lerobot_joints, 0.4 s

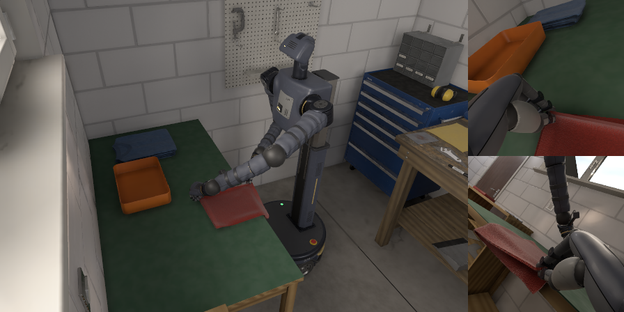R joints -24 10 -35 104 -47 10 40, 343 71 185, 56 52 -64, 47 44 77, 0, tips 14 42 124, 22 52 126, 4 44 124, -13 47 122, -27 49 109. L joints 77 22 -119 52 -13 37 110, 617 76 196, -18 -29 -94, -55 82 -14, 0, tips 15 -40 125, 22 -52 126, 3 -45 124, -12 -47 122, -28 -49 109. Torso joints 745. Base. Camera 1007 1296 1333, -35 -74 -58, -91 42 1
{"right_j1.pos": -23.6, "right_j2.pos": 9.7, "right_j3.pos": -34.8, "right_j4.pos": 104.5, "right_j5.pos": -47.2, "right_j6.pos": 9.8, "right_j7.pos": 40.2, "right_grip.pos": 0, "right_thumb_x.pos": 13.9, "right_thumb_y.pos": 42.4, "right_thumb_z.pos": 123.8, "right_index_x.pos": 22.1, "right_index_y.pos": 51.6, "right_index_z.pos": 126.1, "right_middle_x.pos": 4.3, "right_middle_y.pos": 44.5, "right_middle_z.pos": 124.1, "right_ring_x.pos": -12.8, "right_ring_y.pos": 47.2, "right_ring_z.pos": 121.9, "right_little_x.pos": -27.2, "right_little_y.pos": 48.9, "right_little_z.pos": 109.5, "left_j1.pos": 77.0, "left_j2.pos": 22.1, "left_j3.pos": -119.5, "left_j4.pos": 51.6, "left_j5.pos": -13.0, "left_j6.pos": 37.2, "left_j7.pos": 110.2, "left_grip.pos": 0, "left_thumb_x.pos": 15.5, "left_thumb_y.pos": -40.1, "left_thumb_z.pos": 125.3, "left_index_x.pos": 22.0, "left_index_y.pos": -52.0, "left_index_z.pos": 126.2, "left_middle_x.pos": 2.8, "left_middle_y.pos": -45.2, "left_middle_z.pos": 124.4, "left_ring_x.pos": -12.2, "left_ring_y.pos": -46.7, "left_ring_z.pos": 121.9, "left_little_x.pos": -27.8, "left_little_y.pos": -49.3, "left_little_z.pos": 109.3, "t1.pos": 744.5, "forward.pos": 0.0, "left.pos": 0.0, "turn_left.pos": 0.0}

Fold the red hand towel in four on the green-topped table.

{"right_j1.pos": -23.6, "right_j2.pos": 9.8, "right_j3.pos": -34.8, "right_j4.pos": 104.5, "right_j5.pos": -47.1, "right_j6.pos": 9.7, "right_j7.pos": 40.3, "right_grip.pos": 0, "right_thumb_x.pos": 18.9, "right_thumb_y.pos": 73.2, "right_thumb_z.pos": 107.7, "right_index_x.pos": 18.8, "right_index_y.pos": 30.9, "right_index_z.pos": 117.0, "right_middle_x.pos": 5.0, "right_middle_y.pos": 38.0, "right_middle_z.pos": 120.3, "right_ring_x.pos": -12.7, "right_ring_y.pos": 47.8, "right_ring_z.pos": 121.8, "right_little_x.pos": -27.1, "right_little_y.pos": 48.9, "right_little_z.pos": 109.5, "left_j1.pos": 76.9, "left_j2.pos": 21.9, "left_j3.pos": -119.4, "left_j4.pos": 51.2, "left_j5.pos": -13.1, "left_j6.pos": 37.5, "left_j7.pos": 110.1, "left_grip.pos": 0, "left_thumb_x.pos": 19.1, "left_thumb_y.pos": -75.4, "left_thumb_z.pos": 107.0, "left_index_x.pos": 18.4, "left_index_y.pos": -31.0, "left_index_z.pos": 117.1, "left_middle_x.pos": 4.8, "left_middle_y.pos": -38.3, "left_middle_z.pos": 120.4, "left_ring_x.pos": -12.2, "left_ring_y.pos": -46.8, "left_ring_z.pos": 122.0, "left_little_x.pos": -27.8, "left_little_y.pos": -49.3, "left_little_z.pos": 109.3, "t1.pos": 744.5, "forward.pos": -0.2, "left.pos": 0.0, "turn_left.pos": 0.0}
